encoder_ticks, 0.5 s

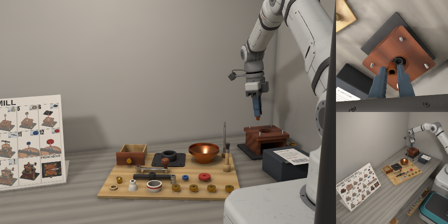R joints 12 50 74 -8 60 -55, 684 -163 158, -9 -10 -99, 73 -68 0, 17. Torso joints 512. Base. Camera -392 449 488, 94 -23 -26, -25 -97 -3
2188,2614,2887,1960,2736,1417,17,512,0,0,2048

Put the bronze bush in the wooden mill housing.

2225,2644,2872,1953,2716,1386,12,512,0,0,2048
